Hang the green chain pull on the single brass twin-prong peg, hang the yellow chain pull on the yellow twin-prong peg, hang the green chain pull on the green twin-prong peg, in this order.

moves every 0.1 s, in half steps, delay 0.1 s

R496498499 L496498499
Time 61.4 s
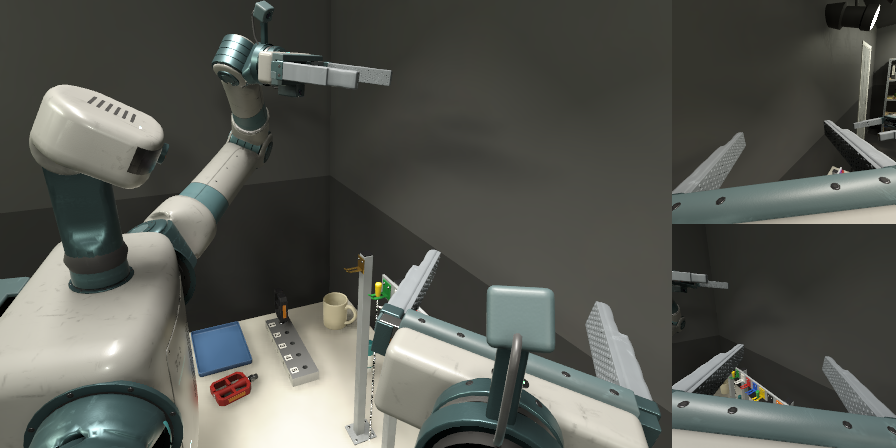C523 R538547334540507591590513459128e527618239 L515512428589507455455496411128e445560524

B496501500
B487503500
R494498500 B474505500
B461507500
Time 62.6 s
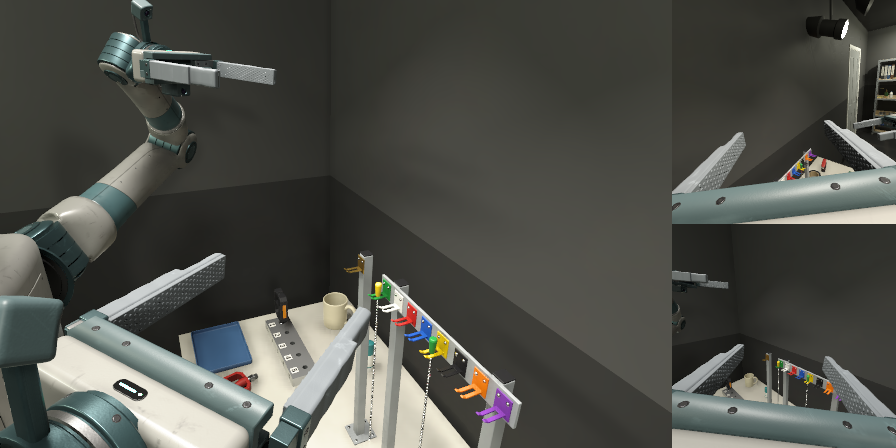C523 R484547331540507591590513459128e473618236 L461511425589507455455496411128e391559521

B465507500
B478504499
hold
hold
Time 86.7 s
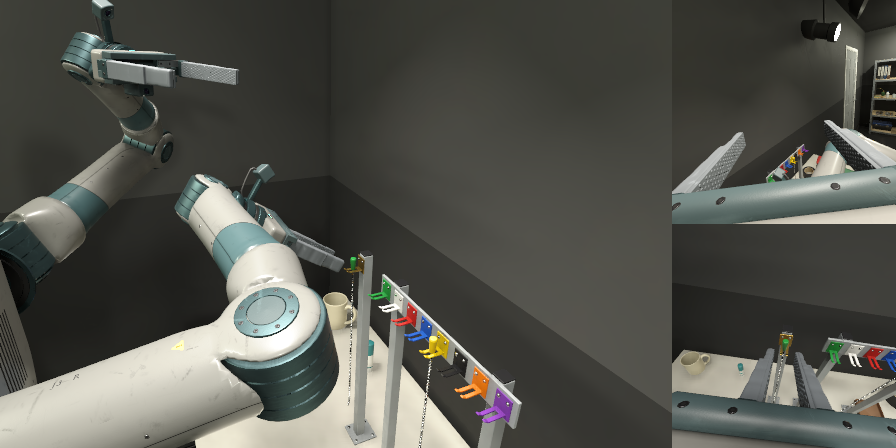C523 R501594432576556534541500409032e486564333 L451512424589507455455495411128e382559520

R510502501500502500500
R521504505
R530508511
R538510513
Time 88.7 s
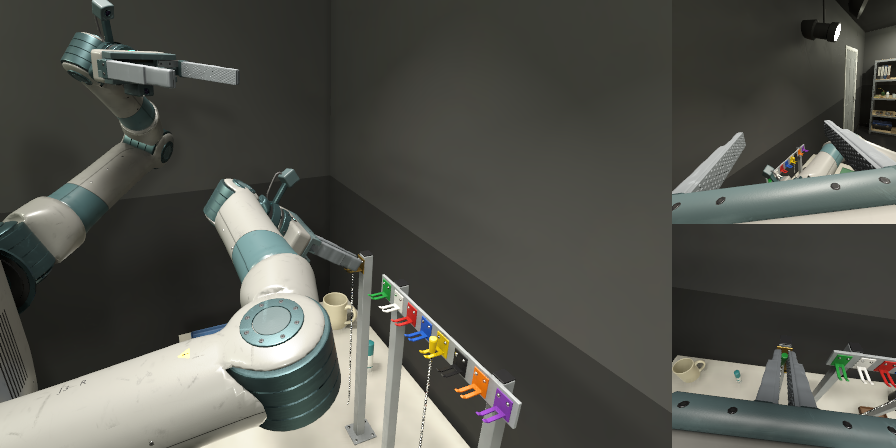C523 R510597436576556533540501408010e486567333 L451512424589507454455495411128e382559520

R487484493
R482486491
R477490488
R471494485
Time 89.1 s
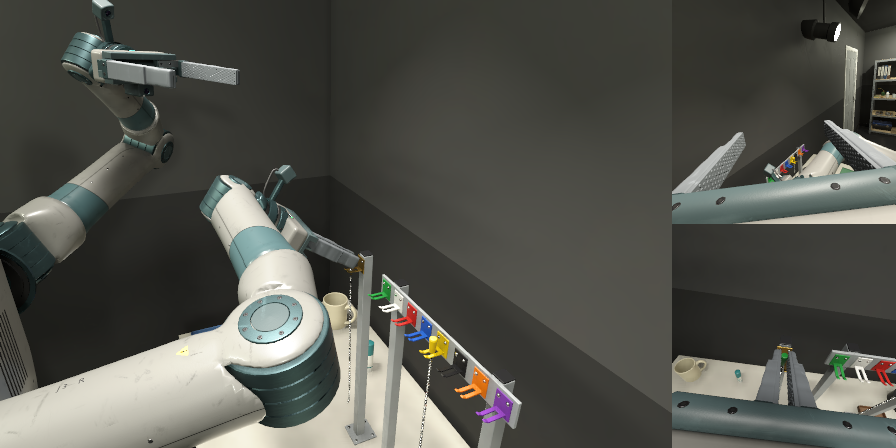C523 R508595435576556533540501408010e486566333 L451512424589507454455495411128e382559520

R471496481
R471498479
R477498470
R484498462
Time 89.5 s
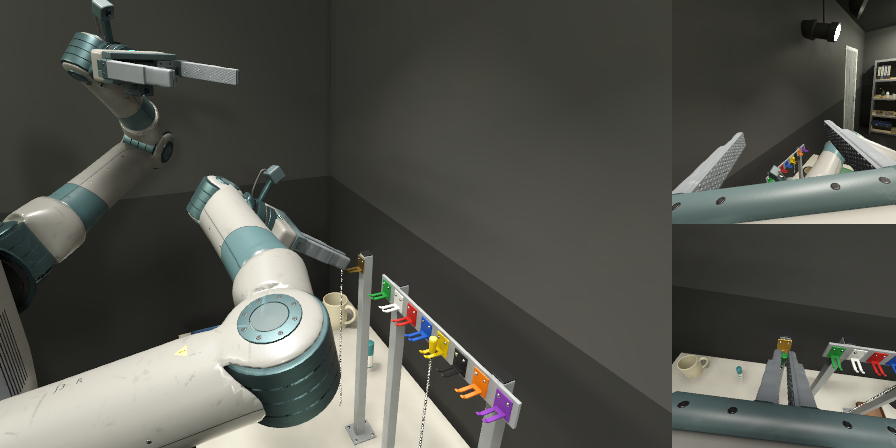C523 R504595432576556534540501408010e486565332 L451512424589507454455495411128e382559520

R494498451
R503498444
R513500439497502501500
R518500438e511498445
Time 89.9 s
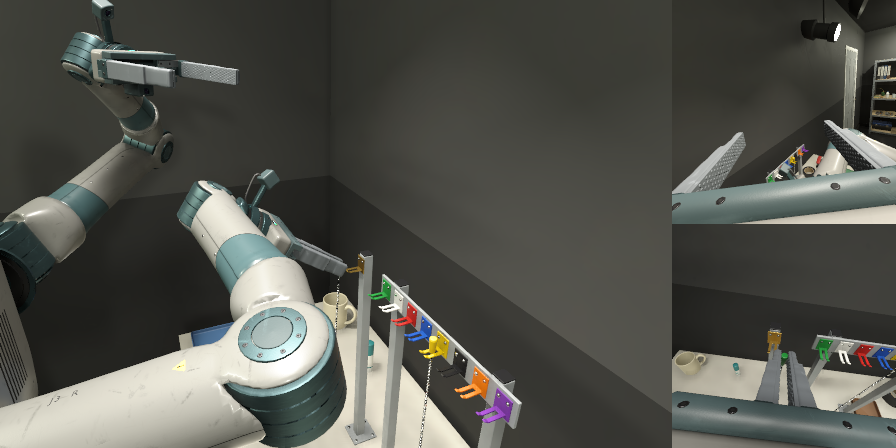C523 R504595424576556533540501408010e488566325 L451512424589507454455495411128e382559520

R521500440
R521498442499500502500
R521498442
R519498445
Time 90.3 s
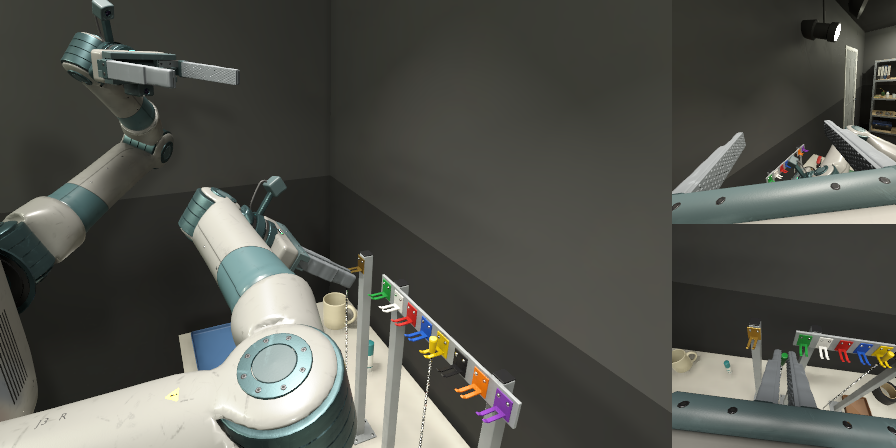C523 R507595415576557533539500408010e490566316 L451512424589507454455495411128e381559520

R516498455
R513498464
hold
R502498488
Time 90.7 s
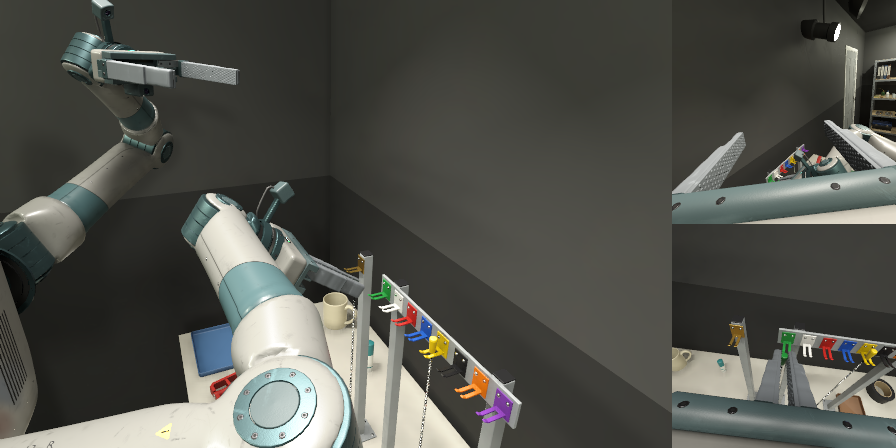C523 R510595409575557533540500408010e491567309 L451512424589507454455495411128e381559520

hold
hold
hold
hold
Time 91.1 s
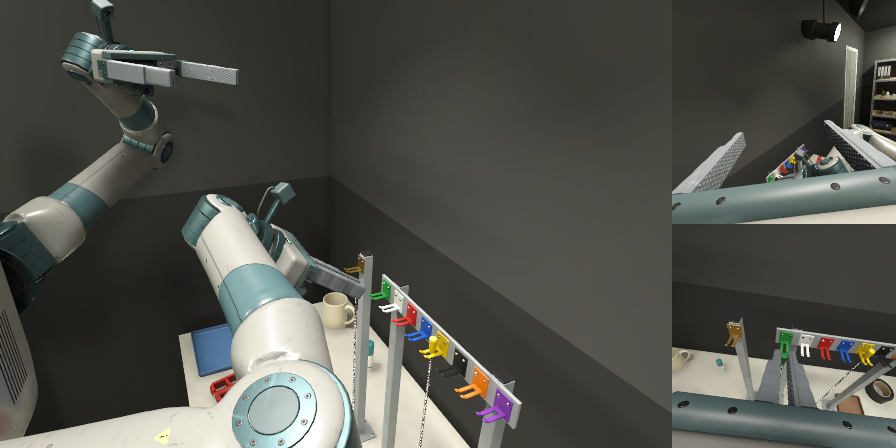C523 R510595409576557533539500408010e491567309 L451512425589507454455495411128e381559520

hold
hold
hold
hold
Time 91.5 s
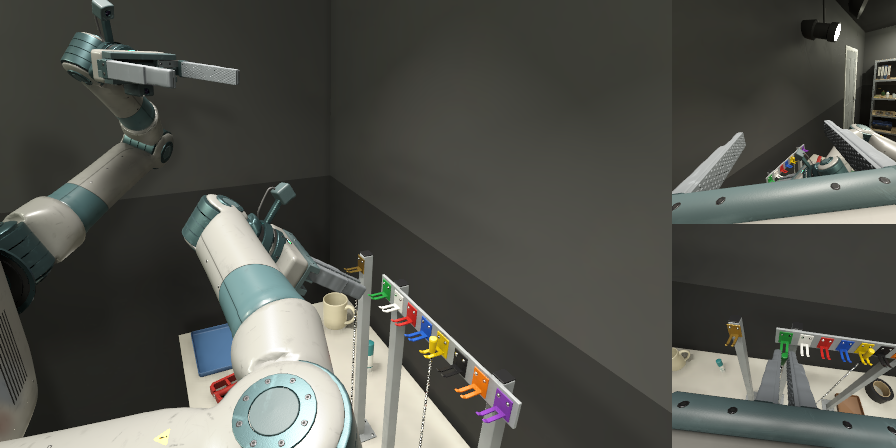C523 R510595409576557533539500408010e491567309 L451512424589507454455495411128e381559520

hold
hold
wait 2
R501498498
R504498499
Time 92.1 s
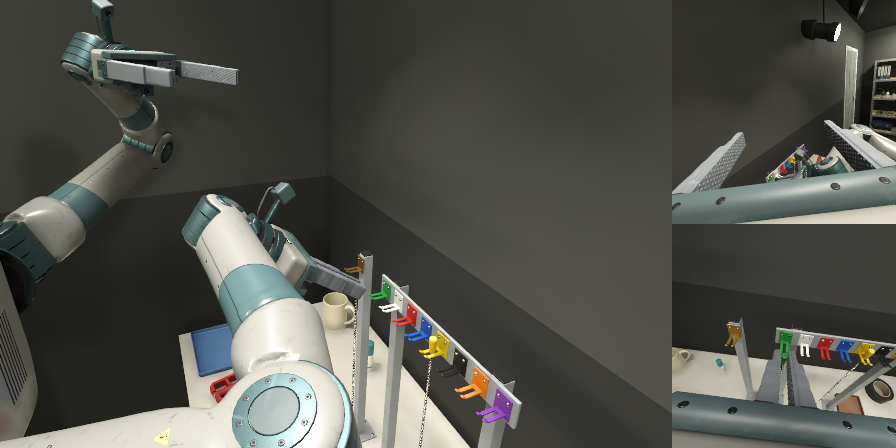C523 R510595409576557533539500408010e491567309 L451512424589507454455495411128e381559520

R512498502
R520498505
R525498507
R529498508
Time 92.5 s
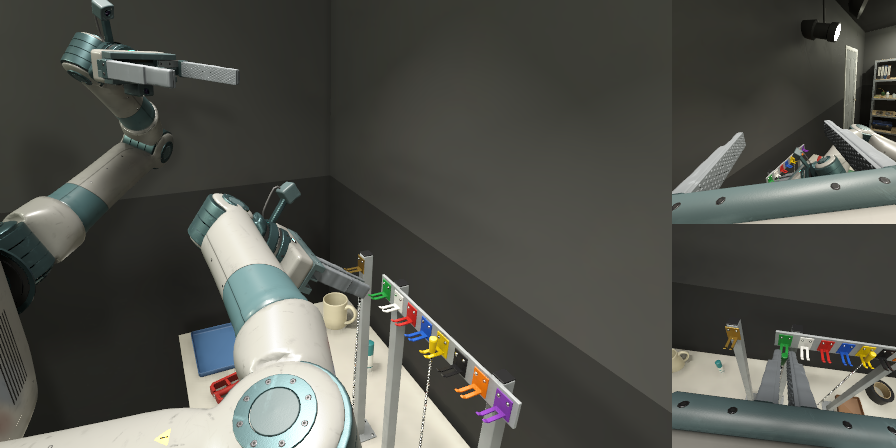C523 R513595410575557532539500408010e491567309 L451512424589507455455495411128e381559520

R528498510
R528498510
R524502509
R519506507
